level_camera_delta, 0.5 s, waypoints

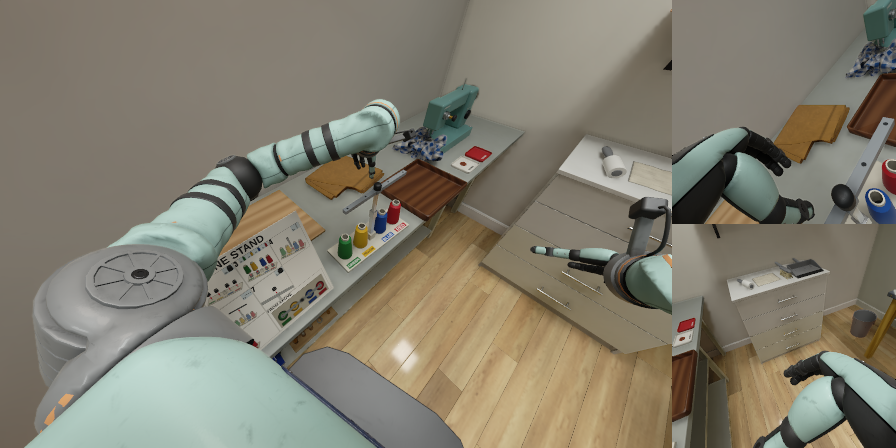R 383 344 216, -26 67 69, 93 36 0, 81, tips 13 -10 103, 18 89 104, 3 90 105. L 74 370 519, 18 98 7, 39 -1 -92, 40, tips 14 -12 105, 16 -65 105, 2 -65 105. Base. Head 32 47. Camera 684, -2 76 66, 100 2 0

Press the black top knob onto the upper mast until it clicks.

R500500501 L466476502500494502525t500511500i501487500m501487500 B500500500
